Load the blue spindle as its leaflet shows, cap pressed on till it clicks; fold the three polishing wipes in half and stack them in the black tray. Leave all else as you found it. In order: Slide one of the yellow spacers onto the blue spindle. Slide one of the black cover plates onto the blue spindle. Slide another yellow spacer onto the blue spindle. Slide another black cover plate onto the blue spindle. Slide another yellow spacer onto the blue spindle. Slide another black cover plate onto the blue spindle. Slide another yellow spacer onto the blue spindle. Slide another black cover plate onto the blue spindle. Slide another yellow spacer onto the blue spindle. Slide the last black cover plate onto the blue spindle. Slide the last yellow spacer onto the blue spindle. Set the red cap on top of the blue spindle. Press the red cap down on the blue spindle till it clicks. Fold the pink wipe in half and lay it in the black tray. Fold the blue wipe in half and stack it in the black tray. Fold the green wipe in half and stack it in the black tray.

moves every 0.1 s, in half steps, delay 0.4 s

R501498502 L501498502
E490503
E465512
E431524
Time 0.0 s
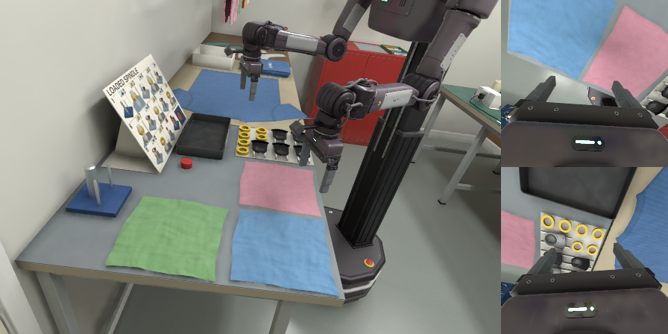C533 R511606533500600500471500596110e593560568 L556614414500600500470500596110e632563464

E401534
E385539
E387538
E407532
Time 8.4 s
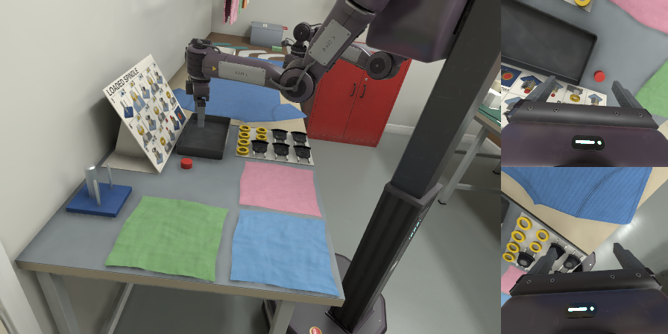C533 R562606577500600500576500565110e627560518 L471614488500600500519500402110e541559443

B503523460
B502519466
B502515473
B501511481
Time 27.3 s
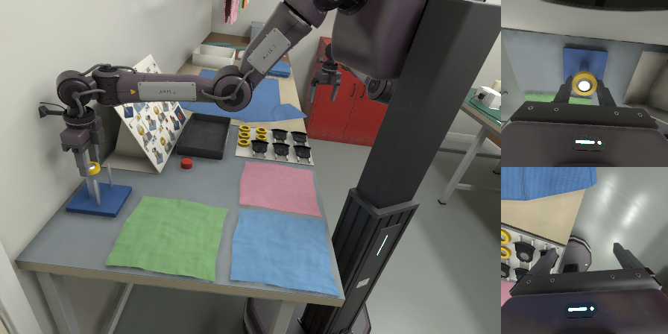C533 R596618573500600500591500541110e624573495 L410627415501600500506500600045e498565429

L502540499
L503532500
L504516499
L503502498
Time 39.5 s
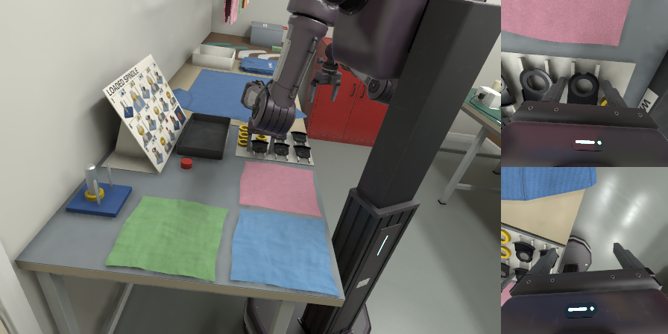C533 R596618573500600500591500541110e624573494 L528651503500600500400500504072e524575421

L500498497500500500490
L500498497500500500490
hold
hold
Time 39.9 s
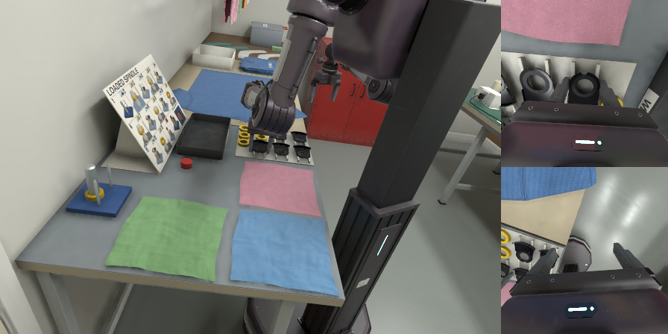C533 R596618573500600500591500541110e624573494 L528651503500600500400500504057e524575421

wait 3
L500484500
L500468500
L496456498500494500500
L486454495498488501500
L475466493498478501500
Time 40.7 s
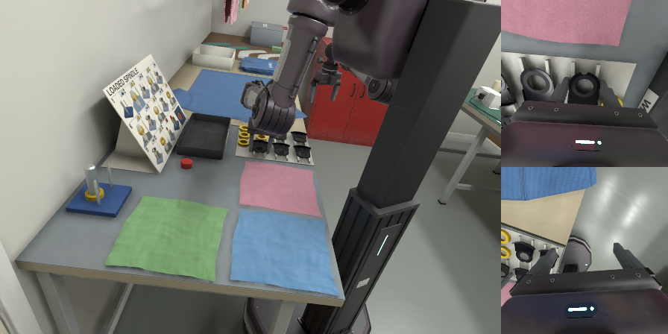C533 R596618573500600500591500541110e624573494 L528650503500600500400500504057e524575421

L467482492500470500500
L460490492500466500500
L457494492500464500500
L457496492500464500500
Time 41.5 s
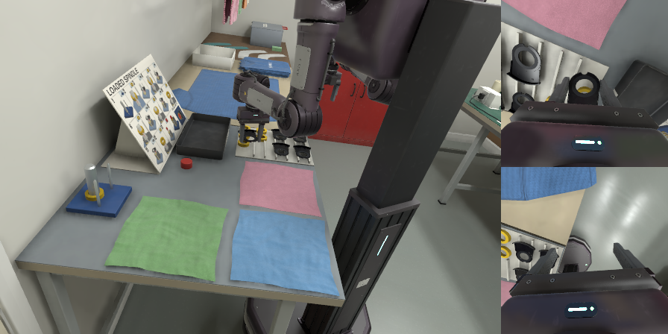C533 R596618573500600500591500541110e624573494 L517639501501600500404501471057e541577423

L458496493500464500500
L460496492500464500500
L460494489500464500500
L460494489501464502500
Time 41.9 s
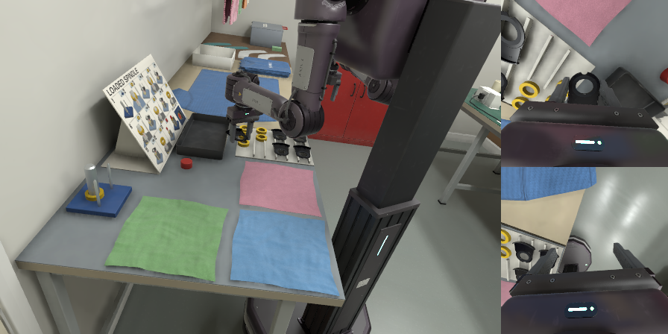C533 R596618573500600500591500541110e624573494 L507638500500600500416500445057e542577424

L460496489501464502500
L462496488500464500500
L462494485500464500500
L464494484500464500500
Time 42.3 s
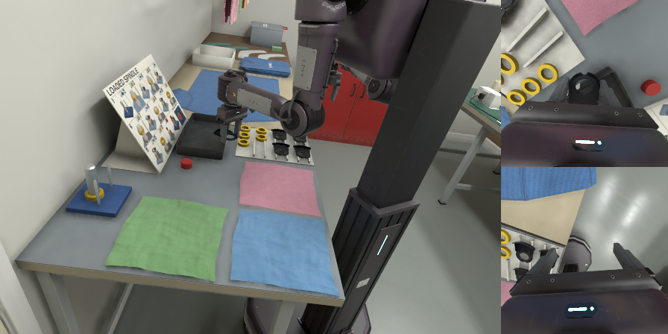C533 R596618573500600500591500541110e624573494 L498638498501600500435500424057e544577427

L466496483501464502500
L467496482500464503500
L468496479498464501500
L468496479500464500500
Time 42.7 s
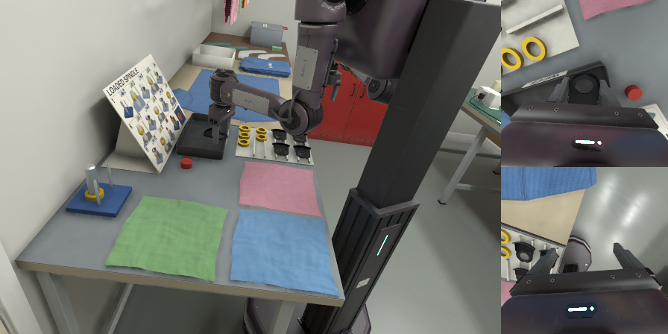C533 R596618573500600500591500541110e624573494 L489637495500600500459500409057e543577429

L469496478500464500500
L471496477500464500500
L471496474500464500500
L473494473500464500500
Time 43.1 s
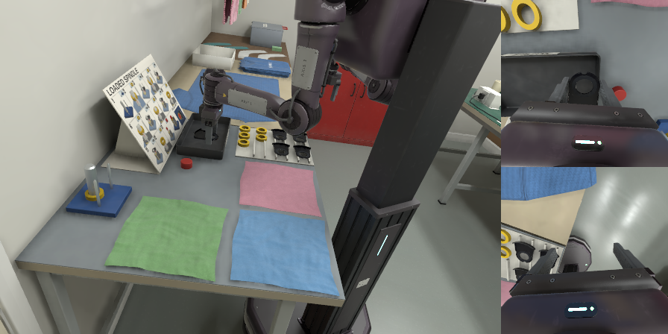C533 R596618573500600500591500541110e624573494 L481636491500600500486500401057e542577430

L473494473500464500500
L473496470500464503500
L475496469500464503500
L477496468500464500500
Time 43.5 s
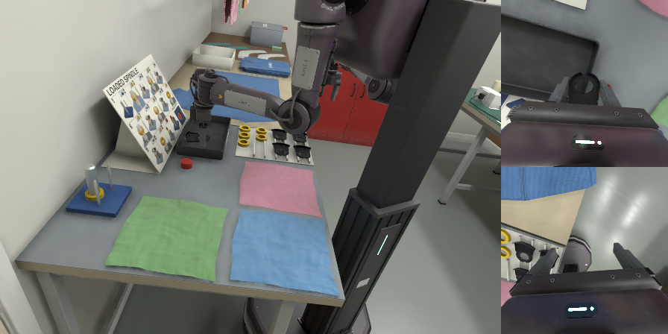C533 R596618573500600500591500541110e624573494 L474636486500600500514500401057e542577431

L477496468500464500500
L477496465500464500500
L479496464500464500500
L479496464500464500500
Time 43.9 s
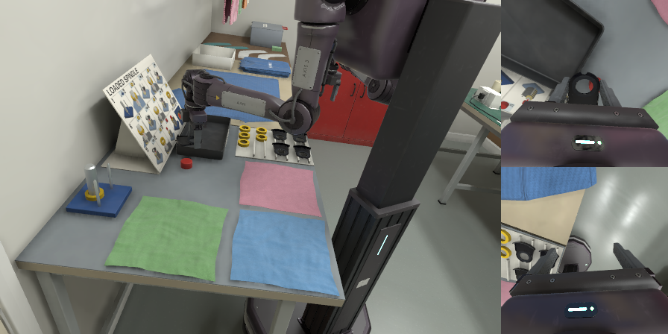C533 R596618573500600500591500541110e624573494 L468635480500600500541500409057e542577431

L479496461500464500500
L481496460500464500500
L482496461498464501500
L480496462498464501500
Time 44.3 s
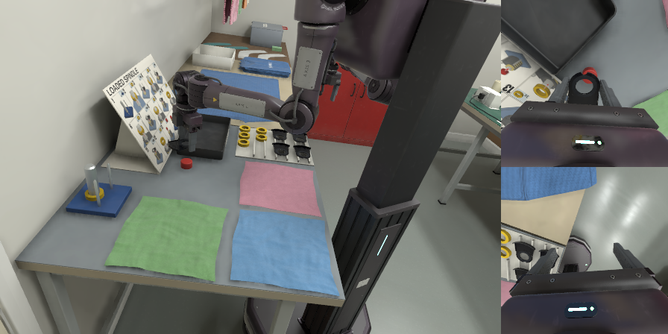C533 R596618573500600500591500541110e624573494 L463635472500600500565500424057e542577432

L480496462500464500500
L482496461500464500500
L482494461500464500500
L480494462500464500500
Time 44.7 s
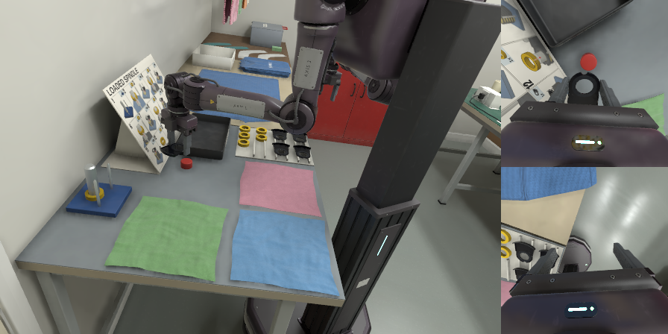C533 R596618573500600500591500541110e624573494 L458634464500600500584500445057e542577432

L480494462498464501500
L480494462498464501500
L480494462500464500500
L481492464500464500500
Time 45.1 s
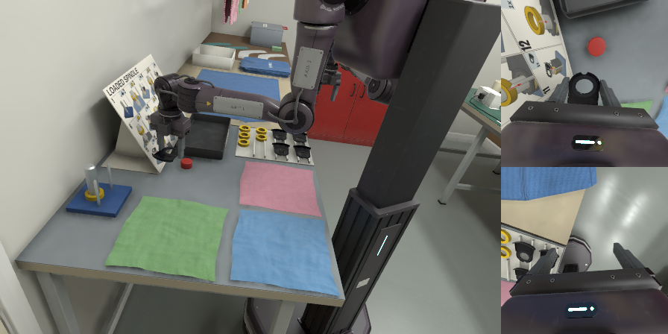C533 R596618573500600500591500541110e624573494 L453634455500600500596500471057e541577433

L480492465500464500500
L480492465501464502500
L481492467498464501500
L481490467498464501500
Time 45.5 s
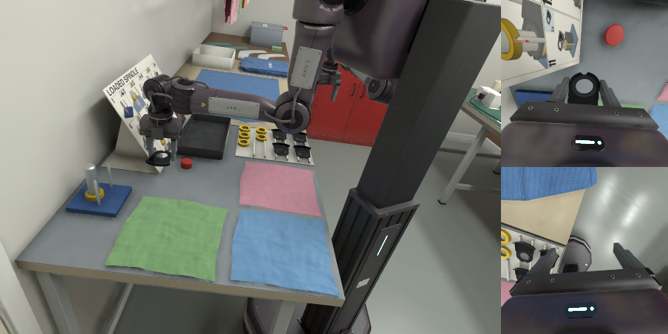C533 R596618573500600500591500541110e624573494 L449633447500600500600500499057e538577433

L480490465500464500500
L479490468500464500500
L479490468500464500500
L481490470500464500500
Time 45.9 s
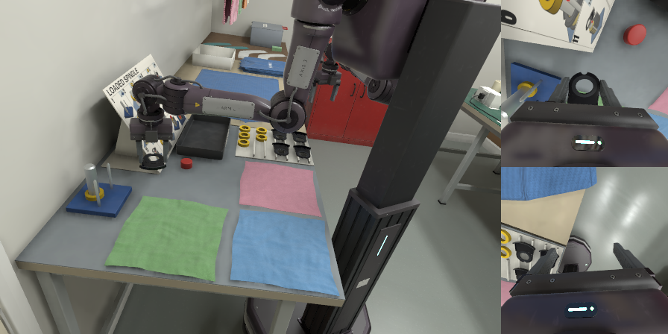C533 R596618573500600500591500541110e624573494 L444631440500600500596500527057e535577433

L479488471500464500500
L479486471500464500500
L479486471498464501500
L479486471498464501500
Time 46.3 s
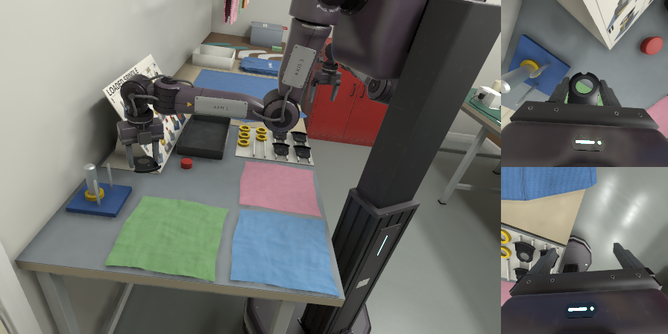C533 R596618573500600500591500541110e624573494 L439630433500600500585500553057e530577432

L481488470500464500500
L479486471501464502500
L477488472501466502500
L473486473500466500500
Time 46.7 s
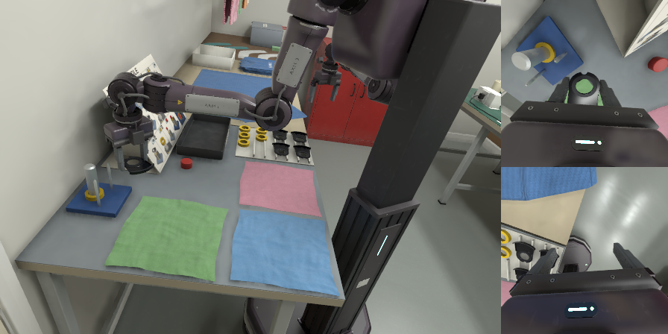C533 R596618573500600500591500541110e624573495 L433627426500600500567500574057e524576431

L470488475500464500500
L462488478500464500500
L454490484500466500500
L449492490498470501500
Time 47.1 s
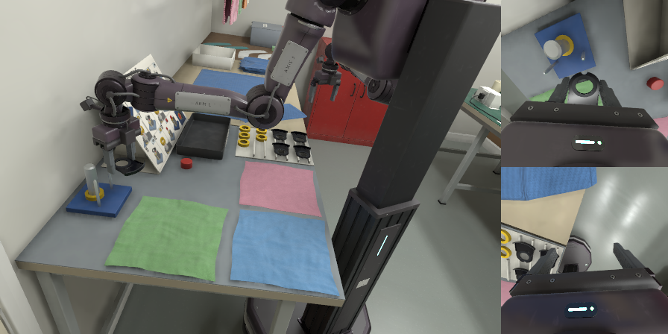C533 R596618573500600500591500541110e624573495 L428625420500600500544500590057e519574429

L451494494498476501500
L460494496500482500500
L473494497501486502500
L489496498
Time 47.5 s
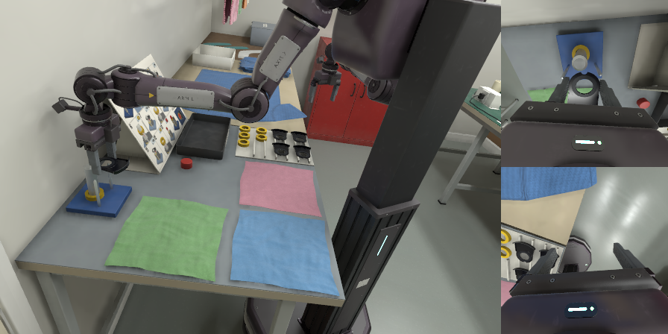C533 R596618573500600500591500541110e624573495 L418623416500600500518500598057e509571428

hold
hold
hold
hold
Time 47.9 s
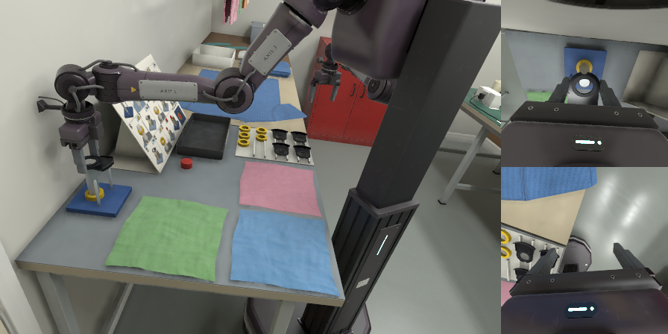C533 R596618573500600500591500541110e624573495 L410622415500600500505500600057e499565428

hold
hold
L503496500
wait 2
L504498499
